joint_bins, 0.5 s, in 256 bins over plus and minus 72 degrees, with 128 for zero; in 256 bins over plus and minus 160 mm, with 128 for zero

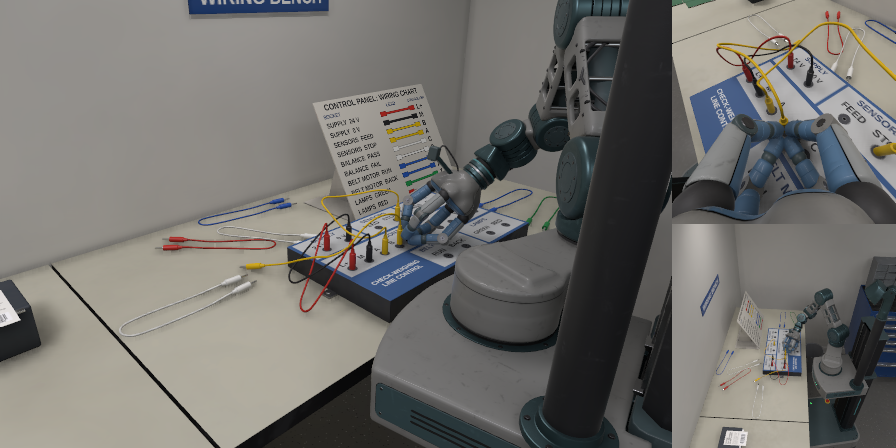R joints 117 -56 34 127 -54 27 53, 315 -226 890, 50 57 -65, 16 -80 -58, 6, tips 0 -13 156, 15 0 156, 0 12 154, -11 0 155. Torso joints 580. Base. Camera -93 601 1317, 53 -75 -41, -82 -58 0

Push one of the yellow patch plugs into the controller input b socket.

127 127 123 130 130 129 131 45 128 124 128 136 128 129 128 133 129 125 128 128 128 128 128 128
